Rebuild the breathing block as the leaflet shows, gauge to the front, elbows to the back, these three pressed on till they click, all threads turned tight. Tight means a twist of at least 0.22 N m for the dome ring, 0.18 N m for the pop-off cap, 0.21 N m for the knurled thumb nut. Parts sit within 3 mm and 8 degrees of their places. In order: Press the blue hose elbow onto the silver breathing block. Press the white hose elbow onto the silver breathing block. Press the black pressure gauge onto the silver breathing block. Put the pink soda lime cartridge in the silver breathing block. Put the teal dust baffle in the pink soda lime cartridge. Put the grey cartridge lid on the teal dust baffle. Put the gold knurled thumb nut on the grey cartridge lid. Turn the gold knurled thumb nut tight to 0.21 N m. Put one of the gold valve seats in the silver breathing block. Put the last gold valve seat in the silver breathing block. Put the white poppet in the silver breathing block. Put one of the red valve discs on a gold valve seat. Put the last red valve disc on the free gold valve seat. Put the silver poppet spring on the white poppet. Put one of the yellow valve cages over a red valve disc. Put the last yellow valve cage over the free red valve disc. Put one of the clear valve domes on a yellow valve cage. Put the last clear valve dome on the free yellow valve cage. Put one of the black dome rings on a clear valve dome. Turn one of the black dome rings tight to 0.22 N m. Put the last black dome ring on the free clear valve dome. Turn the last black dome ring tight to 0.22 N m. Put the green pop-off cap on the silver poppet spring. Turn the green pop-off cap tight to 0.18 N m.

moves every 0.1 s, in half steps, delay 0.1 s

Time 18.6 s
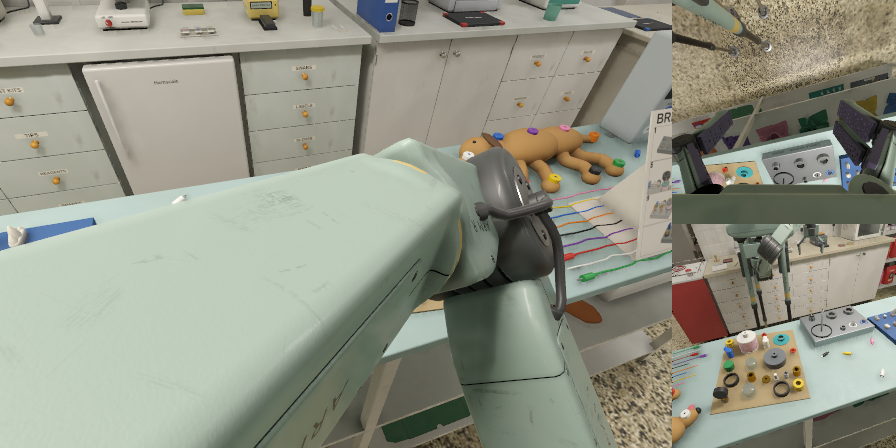C544 R471574233500600500400500496120e522549298

hold
B504498503
B513493509
B525487518
B538481527
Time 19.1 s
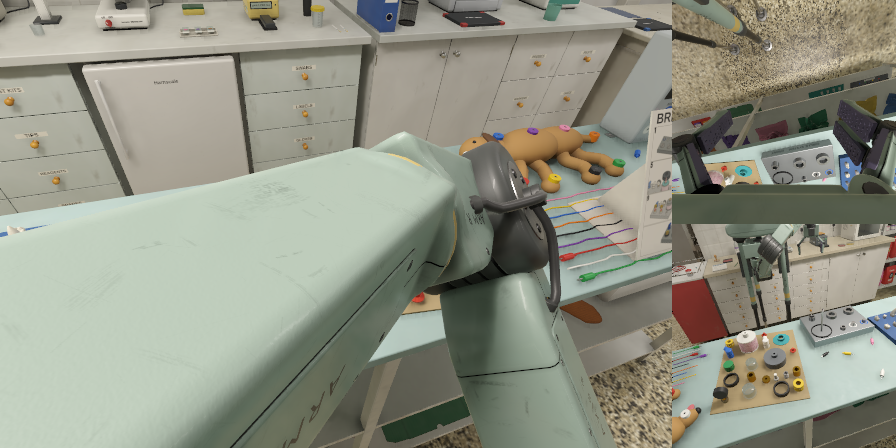C544 R472574235500600500400500494120e522549300

B548477534
B555474538
B557473540
B556473540
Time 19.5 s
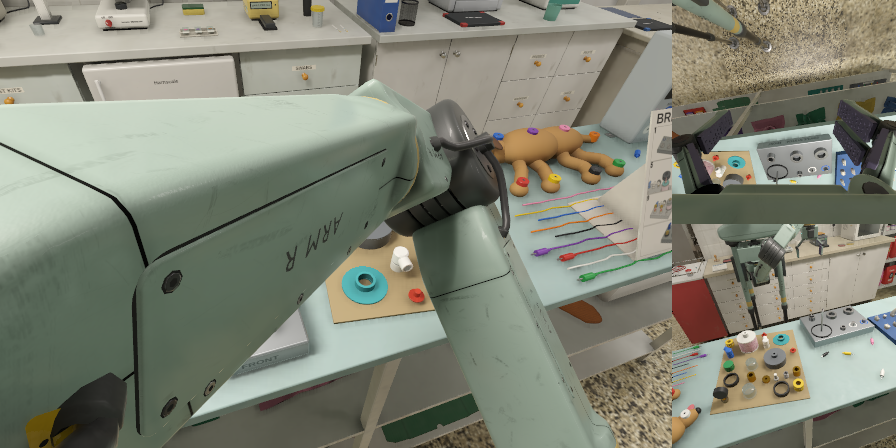C544 R474574248500600500401500484120e518549315

B552475537
B543479531
B532484523
B520490515
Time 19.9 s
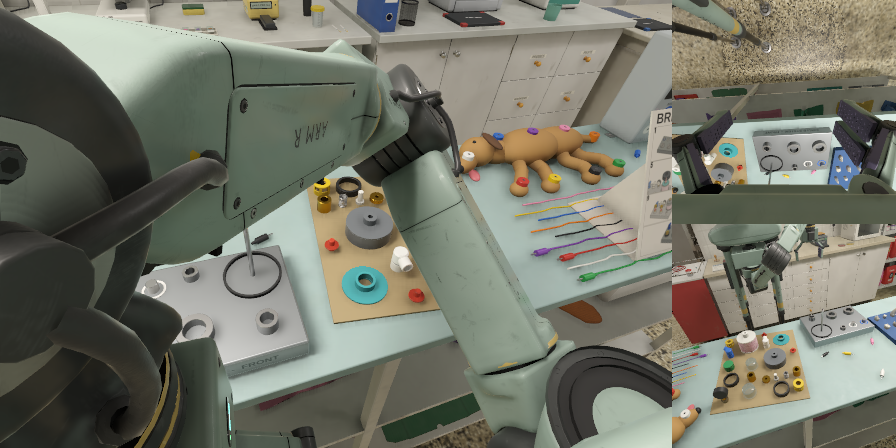C544 R476574261500600500403500474120e512549334

hold
hold
hold
hold
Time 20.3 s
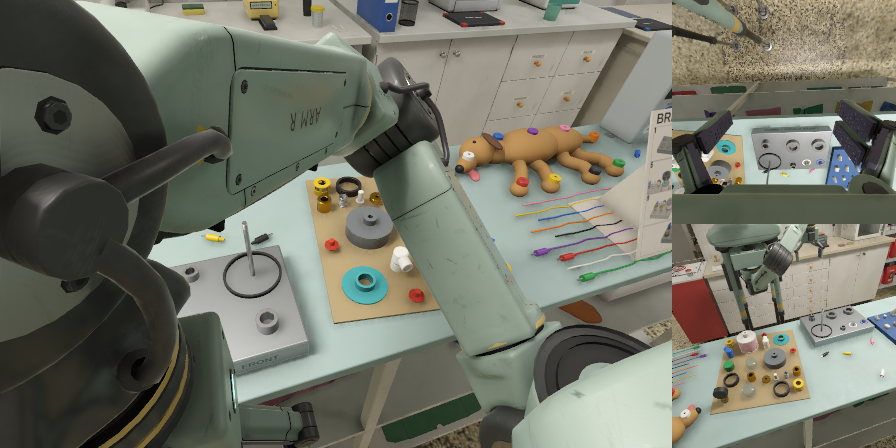C544 R476574262500600500404500473120e510549338

hold
hold
hold
R508500509500506500500
